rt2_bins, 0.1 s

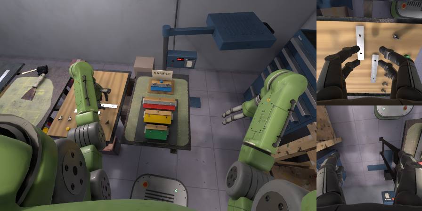R 433 -310 204, 0 0 -100, 0 100 0, 126, tips 18 -74 147, 18 74 147, -18 74 147, -18 -74 147. L 482 409 89, 0 -1 -100, -100 -8 0, 43, tips 18 29 147, 18 -29 147, -18 -30 146, -18 30 147. Base. Camera 101 12 779, 52 9 -85, 17 -99 0

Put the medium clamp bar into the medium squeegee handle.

0 128 128 128 128 128 128 0 128 128 128 128 128 128 128 128 128 128 128 128 123 145 124 128 128 128 169 128 128 128 128 128 128 128 128 128 128 128 128 128 128 128
